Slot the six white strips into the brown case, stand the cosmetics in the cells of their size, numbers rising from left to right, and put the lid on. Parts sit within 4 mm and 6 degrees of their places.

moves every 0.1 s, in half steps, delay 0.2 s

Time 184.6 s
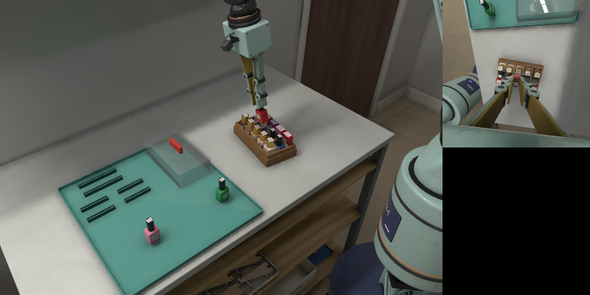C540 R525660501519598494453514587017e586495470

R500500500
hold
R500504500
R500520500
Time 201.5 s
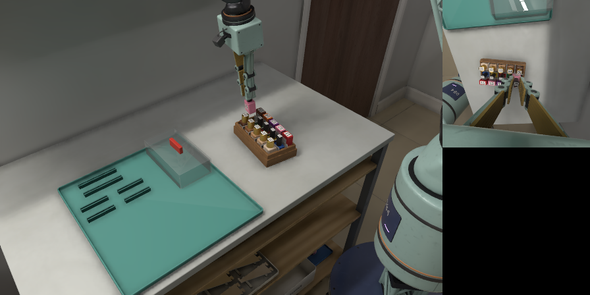C540 R518659513513599506456500590017e585495470

hold
hold
hold
R500520500
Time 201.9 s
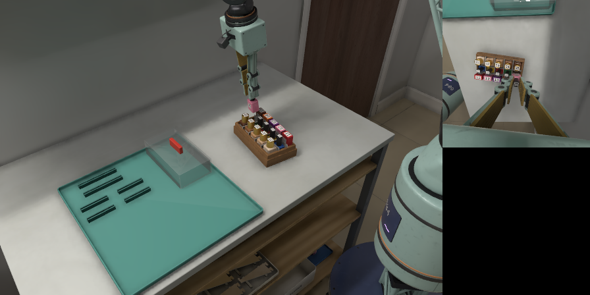C540 R519661516514599508452500588017e584496472

R502538500500498500500
R501540502
R501526502
R500518502500500500500
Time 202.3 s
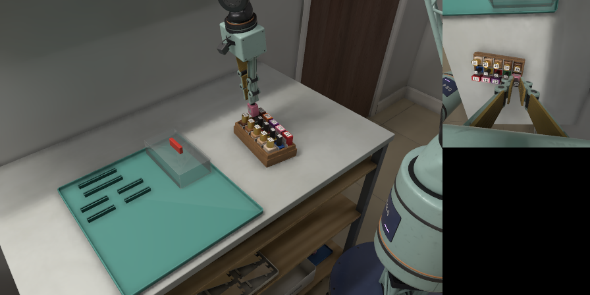C540 R519667516514599508452500588017e582497474

R500512500
R497506497
R495504495
R499506496499500504500
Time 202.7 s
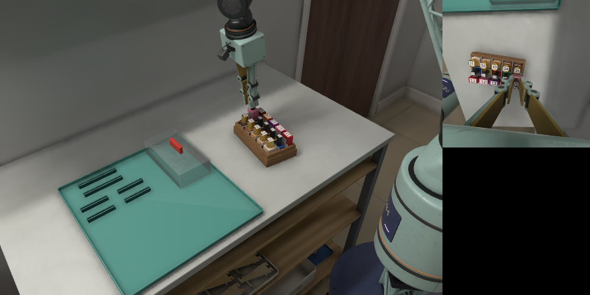C540 R519670517515599508452500588017e578499475

R506510499496500507500
R513520505491500514500
R518530510489500520500
R514536509490500518500
